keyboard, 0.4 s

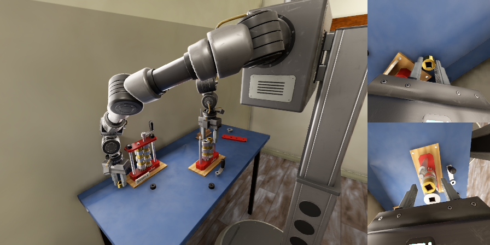R 117 411 797, 0 100 0, 76 0 -65, 61. L -322 536 629, 0 100 0, -98 0 19, 30. Base. Camera 553, -2 37 93, 100 5 0

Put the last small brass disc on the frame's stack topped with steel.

R> d7 r22 w9 L> r40 s6 q1 x10
